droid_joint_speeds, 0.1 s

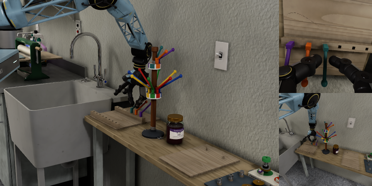R joints -4 69 43 83 -47 50 -67, 693 408 82, -11 7 -99, -59 80 12, 13, tips 0 -19 176, 30 124 157, 0 17 178, -30 125 157. Torso joints 606. Camera 579 -1423 612, 7 96 -25, 100 -7 1

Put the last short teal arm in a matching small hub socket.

[-0.03, 0.05, -0.03, -0.04, -0.01, -0.02, 0.00, 0.92, 0.000, 0.000, 0.000, 0.000, 0.000, 0.000, 0.000, 0.000, 0.000, 0.000, 0.000, 0.000, 0.001]
